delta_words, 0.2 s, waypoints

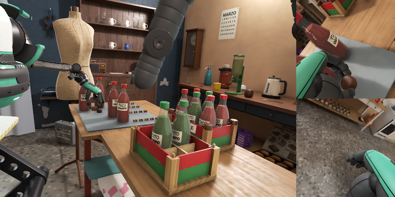R 57 8 120, -1 100 1, 100 1 -5, 96, tips 15 -12 123, 21 106 124, 4 106 125, -13 107 122, -28 104 102. L -278 277 1011, 0 100 0, -100 0 2, 25, tips 15 -27 124, 24 -67 125, 6 -68 125, -10 -41 58, -21 -40 52. Base. Camera 368, 1 21 98, 100 -6 0

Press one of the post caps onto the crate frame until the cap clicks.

R right 0t500500500i500500500m500500500r500500500 L right 27 up 29 near 40 cw 1 close 15t501481494i499509498m500509497r500500499l500499499 B500500500
